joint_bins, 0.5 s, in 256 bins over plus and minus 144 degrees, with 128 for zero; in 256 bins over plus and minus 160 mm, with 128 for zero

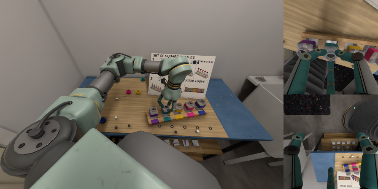R joints -7 112 22 118 -101 113 87, 334 -421 278, 0 0 -100, 0 100 0, 142, tips 0 -82 147, 71 41 147, -71 41 147. L joints 84 28 -80 111 -132 121 32, 435 91 119, -4 -1 -100, 99 -16 -4, 27, tips 0 21 146, 19 -10 146, -20 -11 147. Torso joints 344. Base. Head 32 47. Camera 92 41 558, 57 37 -73, 54 -84 0

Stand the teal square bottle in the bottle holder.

128 128 128 128 128 128 128 255 128 128 128 128 128 128 128 128 128 128 128 128 128 128 128 128 67 128 141 132 144 120 134 114 120 133 128 128 128 128 128 128
